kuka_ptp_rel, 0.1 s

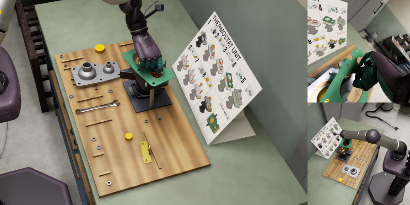R joints -38 50 -44 89 -5 47 86, 595 -24 1029, -1 1 -100, 26 -97 -1, 16, tips 17 25 106, 17 68 107, 6 45 63, -10 42 56, -22 42 51. Torso joints 781. Base. Camera 175 -1045 2104, 26 61 -75, 94 -35 5

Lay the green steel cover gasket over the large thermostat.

PTP_REL {A1 0.08, A2 1.92, A3 0.23, A4 -1.20, A5 1.28, A6 1.31, A7 2.66}
GRIP(1.3)
